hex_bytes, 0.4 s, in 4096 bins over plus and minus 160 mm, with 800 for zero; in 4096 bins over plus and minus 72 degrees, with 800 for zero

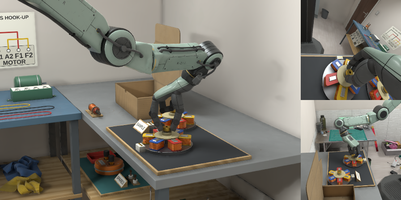R 52 465 1470, 0 100 0, -95 0 31, 20, tips 20 36 149, 31 75 150, 9 76 150, -13 49 72. Camera 550, 0 25 97, 100 0 0

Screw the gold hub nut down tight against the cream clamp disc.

8008017FB80C801B64F4D80080080080080080080080080080080A7DF
